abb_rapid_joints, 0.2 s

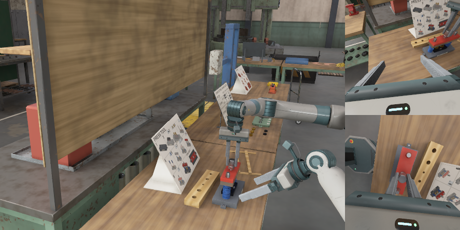R joints 93 7 -80 75 -90 101 -19, 654 38 163, 0 0 -100, 100 -4 0, 27. L joints 29 63 2 129 -108 82 18, 583 381 233, 72 -30 -63, -39 -92 0, 128. Torso joints 639. Base. Camera 665 1400 798, 19 -94 -29, -98 -20 2
T_ROB_R: MoveAbsJ [92.6,7.0,-79.6,75.5,-90.4,100.9,-19.1], vmax, fine, tool0;
T_ROB_R: g_MoveTo 26.8;
T_ROB_L: MoveAbsJ [28.8,62.8,1.9,129.5,-107.5,81.7,18.1], vmax, fine, tool0;
T_ROB_L: g_MoveTo 128.0;
Set_torso [639.3];
Set_base [0.0,0.0,0.0];

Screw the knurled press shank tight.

T_ROB_R: MoveAbsJ [92.6,7.0,-79.6,75.5,-90.4,100.9,-18.4], vmax, fine, tool0;
T_ROB_R: g_MoveTo 0.0;
Set_base [-0.1,0.2,0.0];
